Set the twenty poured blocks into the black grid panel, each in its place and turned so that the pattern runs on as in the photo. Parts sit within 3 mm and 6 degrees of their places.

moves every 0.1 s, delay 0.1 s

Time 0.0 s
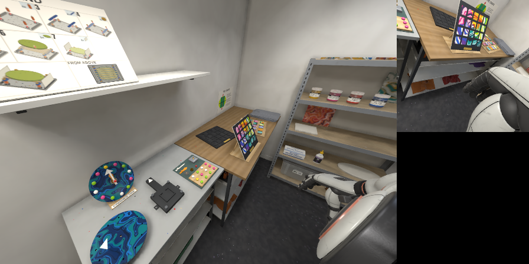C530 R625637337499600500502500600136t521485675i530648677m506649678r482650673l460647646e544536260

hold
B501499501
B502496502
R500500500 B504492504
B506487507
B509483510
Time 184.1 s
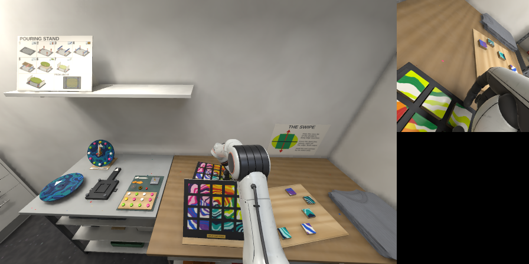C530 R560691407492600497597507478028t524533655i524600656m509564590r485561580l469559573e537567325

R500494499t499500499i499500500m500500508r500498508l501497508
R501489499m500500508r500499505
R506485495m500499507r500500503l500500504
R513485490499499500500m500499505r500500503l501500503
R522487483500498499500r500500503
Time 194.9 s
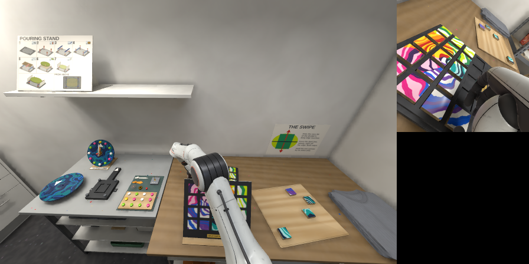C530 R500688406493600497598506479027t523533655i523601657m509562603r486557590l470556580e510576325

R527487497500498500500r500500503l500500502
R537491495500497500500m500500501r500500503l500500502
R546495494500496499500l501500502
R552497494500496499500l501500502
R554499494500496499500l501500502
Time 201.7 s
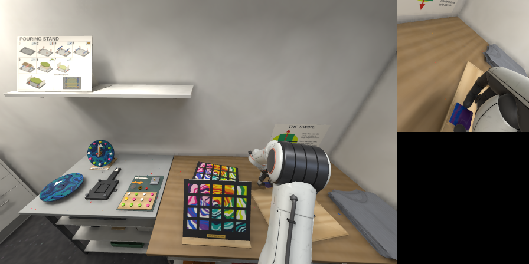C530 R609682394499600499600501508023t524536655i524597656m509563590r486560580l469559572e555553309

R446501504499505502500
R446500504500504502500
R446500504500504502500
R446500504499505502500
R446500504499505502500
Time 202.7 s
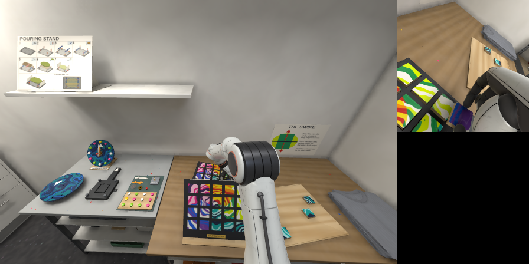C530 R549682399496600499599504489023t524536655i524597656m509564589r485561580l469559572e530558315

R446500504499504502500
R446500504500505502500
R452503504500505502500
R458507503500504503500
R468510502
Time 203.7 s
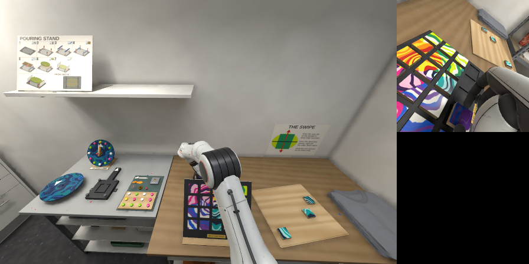C530 R512686402493600499597506478023t524536655i524597656m509564589r485561580l469559572e516568321

R501499499500500501500
hold
hold
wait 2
R502500498
hold
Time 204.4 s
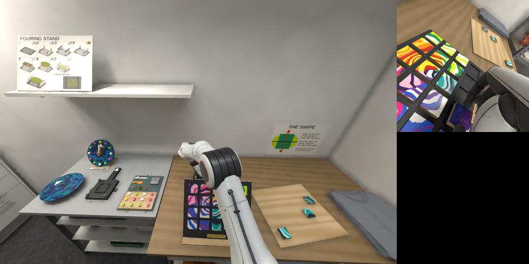C530 R512686402492600499597507478023t524536655i524597656m509564589r485561580l469559572e516568321

R502499499
hold
hold
R501503499499500500500
R501508500498499499500
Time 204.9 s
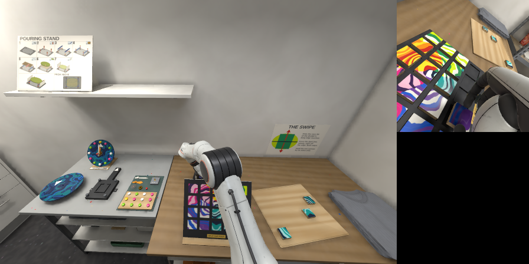C530 R512687402492600498597507478023t524536655i524597656m509564589r485561580l469559572e516568322

R501509500
R501506500
R501502499
R501501499
R503500500
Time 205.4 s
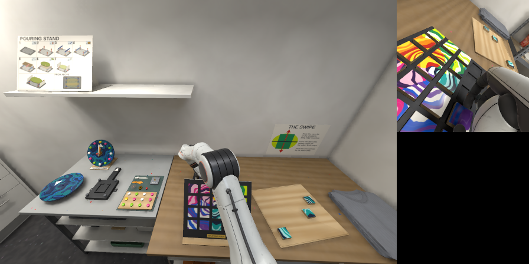C530 R513690402493600497598506479023t524536655i524597656m509564589r485561580l469559572e515571323

R504500501
R504500501
R502501500t500508497i501494498
Rt500503499i500498499
Rt500499500i500501500
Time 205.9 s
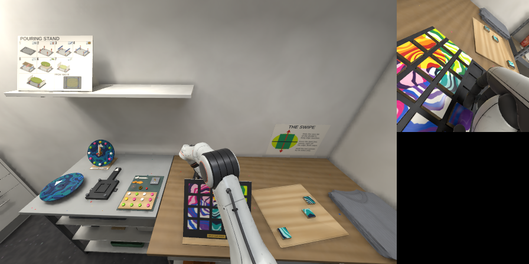C530 R514691403493600497598506479023t524536655i524596656m509564589r485561580l469559572e516571324

Ri500502500
Rt500498500i500503500
Rt500498500i500503500
Rt500498500
Rm500499505r500499502l500499502
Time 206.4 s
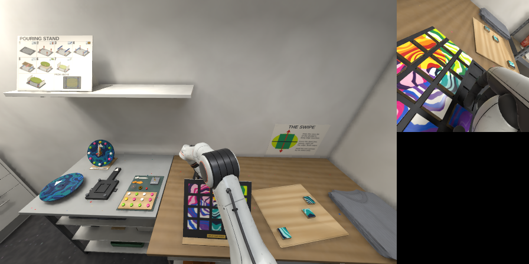C530 R514691403493600497598506479027t523534655i524600656m509564589r485561580l469559572e516571324

Rm500499508r501499505l500497507
R501495499m500499508r501498505l500498505
R502489498m500500508r501498509l501498508
R507485497m500499508r500498507
R515485495r499499507l501499505
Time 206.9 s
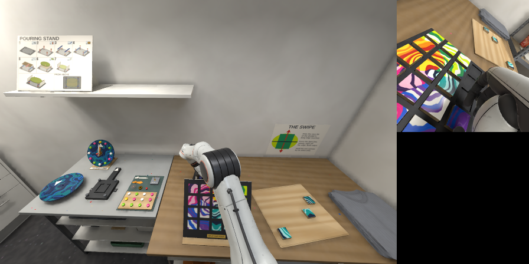C530 R514688402493600497598506479028t524532655i524600656m509563600r487558589l469556581e516570323

R526487493500499500500m500500503r499500503
R536491490500498500500r500500502
R545494488500497499500l501500501
R550496486500497499500
R552498486500498499500
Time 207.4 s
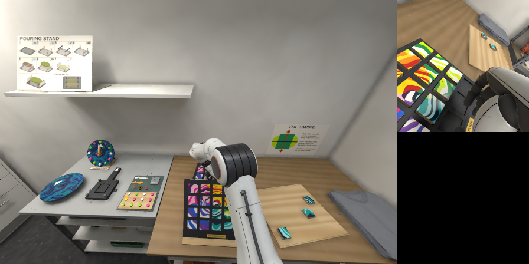C530 R532683398494600497598506482028t524532655i524600656m509562605r486557594l470555584e524562318

R552498486500498499500
R551498487500498498500
R551497487501498498500
R552498487501498498500
R552498487
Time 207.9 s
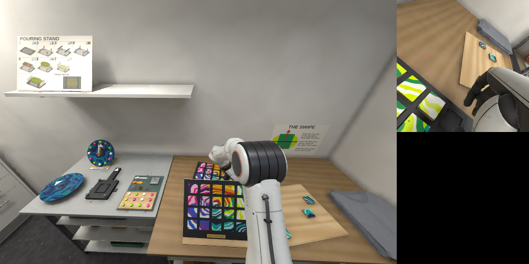C530 R560683391494600497599505487028t524532655i524600656m509562605r486557594l470555585e535554311

R551498487500498498500
R551497487500497498500
R552498485501498498500
R552498484501498498500
R551499483500497498500
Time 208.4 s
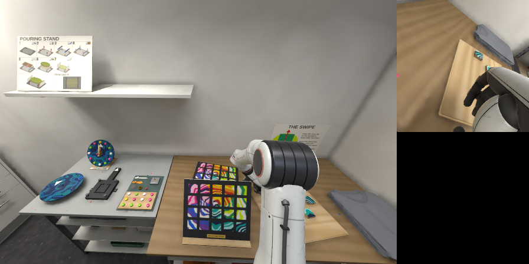C530 R588682384495600498600504491028t524532655i524600656m509562605r486557594l470555585e546550305

R550499483500496497500
R551499481501496497500
R550499480501496498500
R550500479501496498500
R550500479501496498500
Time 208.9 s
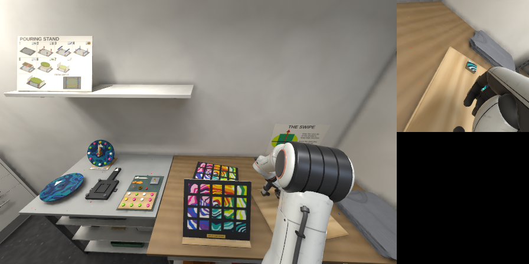C530 R618682373497600498600503500028t524532655i524600656m509562605r486557594l470555585e557548299

R550500478501495498500
R550501478501495498500
R549504478501495498500
R548508478500495498500
R542511481500495497500
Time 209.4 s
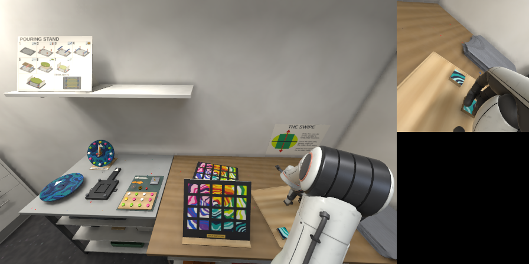C530 R644685362498600499599502510028t524532655i524600656m509562605r486557594l470555585e568549295

R535512484501496498500
R525510488501498498500
R516507493500499498500
R507502498
hold
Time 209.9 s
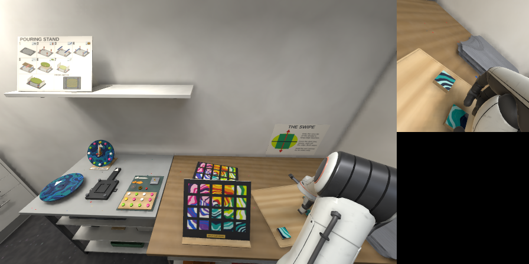C530 R656690356499600499599501515028t524532655i524600656m509562605r486557594l470555585e575552295

hold
hold
hold
hold
R498499500
hold
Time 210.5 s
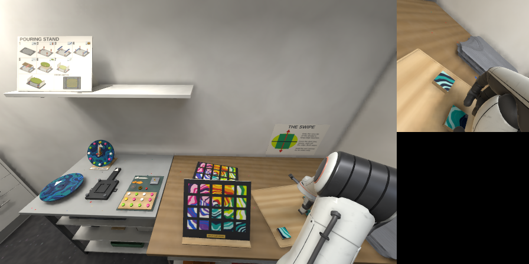C530 R657690356500600499599500514028t524532655i524600656m509562605r486557594l470555585e575552295

hold
hold
R499504500501500500500
R498509500
R498509499
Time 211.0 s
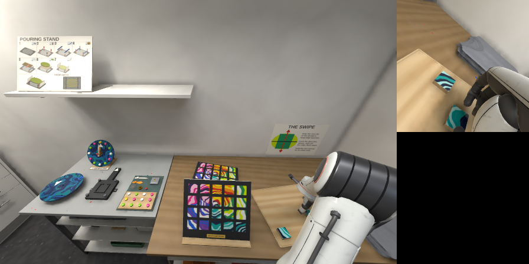C530 R656690357500600499599500514028t524532655i524600656m509562605r486557594l470555585e575552295

R499506500
R500503500
R500501499t500505500i500498500
Rt500507500i500495500
R499499499
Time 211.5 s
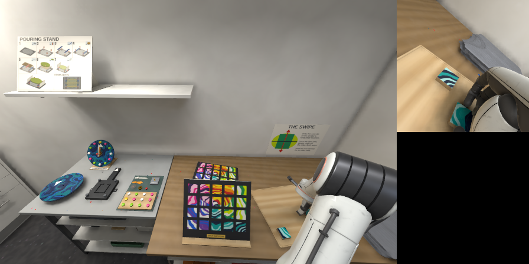C530 R656694357500600500599500514024t524535655i524599656m509562605r486557594l470555585e576553296

Rt500499500i499500500
Rt500502499i500497499m500499499r500500499l500501499
Rt500503498m500500497r500500496l500501497
Ri501496499m500500496l500500496
R499495500t501504499m500500496r500500496l501500496
R499489500t501505499i501495499m500500495r500501496l501501497
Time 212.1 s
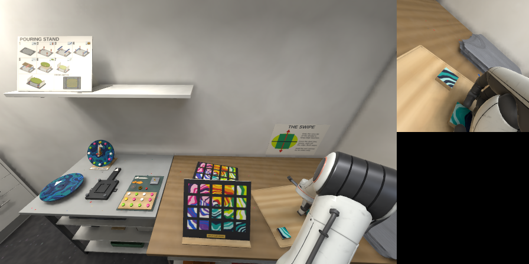C530 R656694357500600500599500514022t523537655i524597656m509562602r486557591l470556582e576553296

R498481504500498500500t501506498i501494498m500500496r500501496l500501497
R495475510500494500500m500500496r499501497l500501497
R492468519501489500500t501507498i501493498m500501496r499501497l500501497
R489464525501485500500
R486462529501482500500t500509498i501492497m500501497r500501497l500501498
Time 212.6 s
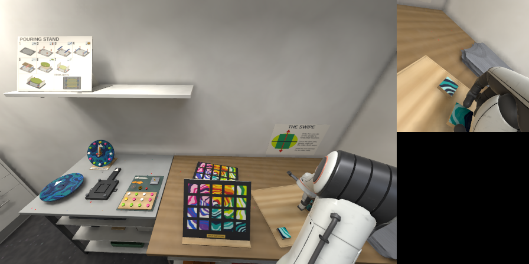C530 R654681363500600500597500526022t524537655i524597657m509563594r486559584l469558576e570548291

R484463531501481500500t500509497i501491496m500500497r500501497l500501498
R484469529501481500500
R483477525502482501500t501510497m500500498r500502498l500501498
R483483522502482501500
R482485520502483501500
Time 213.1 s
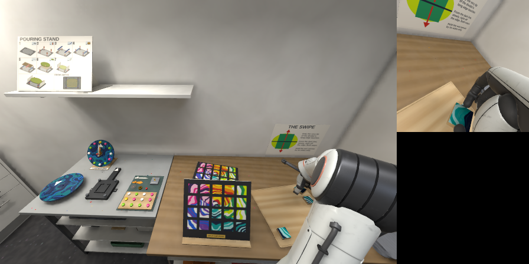C530 R646666377500600501584499554022t524537655i524597657m509563591r486560581l469559573e565545288

R480488518502483501500
R479491515502483501500
R477494513502483501500
R475496512502483501500
R474498510501484502500
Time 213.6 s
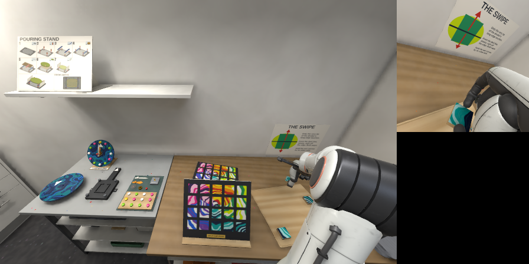C530 R635661387499600503562498578022t524537655i524597656m509563590r486561580l468560573e563544287

R472500509501483502500
R468502509502481502500m500501499r499500499
R466504508502479502500
R461507508502476502500
R454511509501473502500
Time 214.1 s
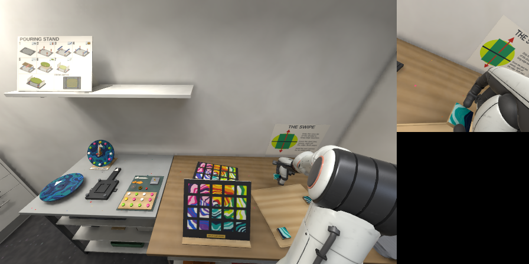C530 R617661393496600504527497596023t524537655i524597656m509564589r485561580l468560572e562544287

R450513510501471503500
R449514511501470503500
R448514511501469504500
R449513512500469504500
R448512513500469504500
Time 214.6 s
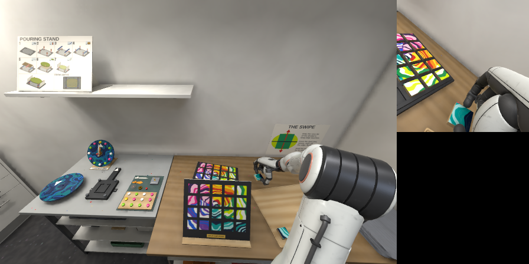C530 R593668398493600502478496598023t524537655i524597656m509564589r485561580l468560572e564547294

R448512512500470504500
R447511510500470503500
R447511508499471503500
R446511504499473503500
R446511500499475503500
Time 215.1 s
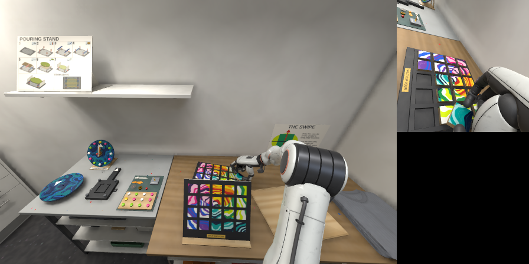C530 R562674404489599495425495566023t524537655i524597656m509564589r485561580l468560572e562557311

R446511496499477503500
R447513492498478503500
R451515490498481503500
R457518490498484502500
R468518491499488502500
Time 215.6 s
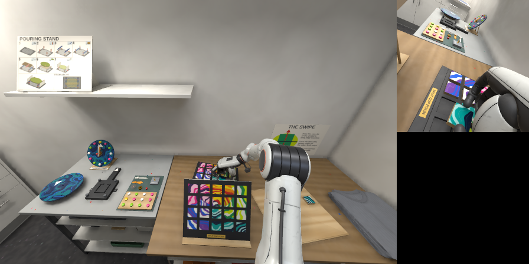C530 R537680402489599490406493534023t524537655i524597656m509564589r485561580l468560572e556562319

R479514494499493502500
R489508496499497501500
hold
hold
R501499499500500501500
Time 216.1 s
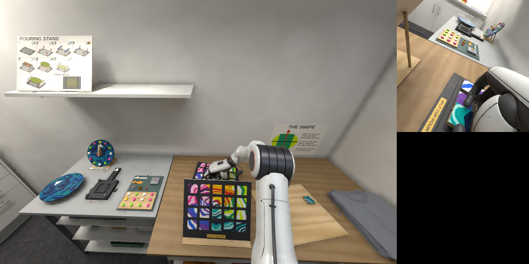C530 R526686399490599486403493522023t524537655i524597656m509564589r485561580l468560572e552566323

hold
hold
R500504500498499500500
R500508500496498500500
R500509500496499500500t500510496
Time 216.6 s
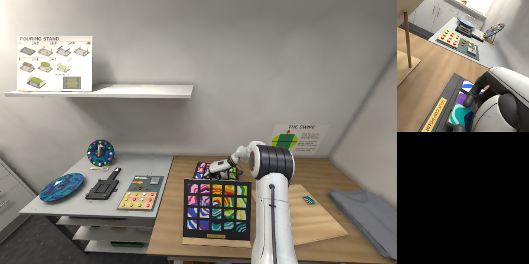C530 R526688399489598484402493521023t524537655i524597656m509564589r485561580l468560572e552569326

R501505499
R501502499
R501501499501500500500
R502501501
R504500502
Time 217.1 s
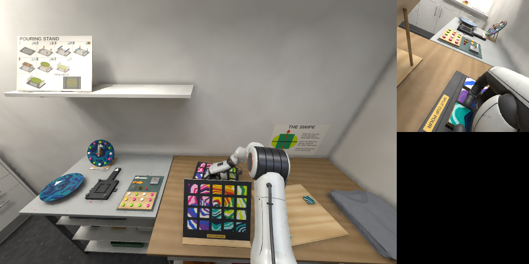C530 R527690399489598482402493520023t524537655i524597656m509564589r485561580l468560572e553571327

R503500500
R501502499t499507498i501492498
Rt500502499i501497499
Rt500499500i500501500
Rt500498500
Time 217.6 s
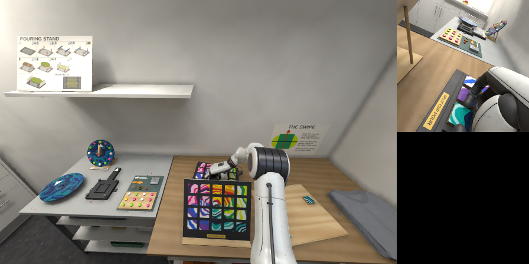C530 R527691400489598482402493520023t524537655i524597657m509564589r485561580l468560572e553571327

Rt499497500i499502500
Rt499497500i499503500m500499502r500499502l500499502
Ri500502500m500499508r500498506l500500504
Rm500499508r500499504l501499505
R500498499m500500509r500498509l502497508
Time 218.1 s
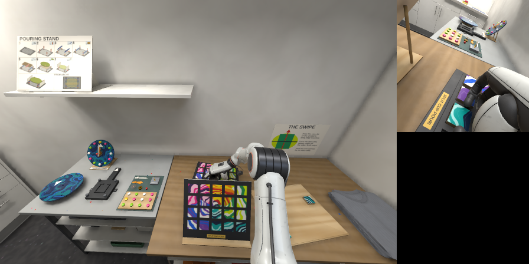C530 R527691400489598482402493520027t524533655i523600657m509563592r485559583l468559575e553571327

R500494499m500499508l502497505
R501489499m500499506r500499506l501498504
R507486498m499499504l500500502
R516485496500501500500r500500502l500500502
R527487493501502499500m500500501l501500502
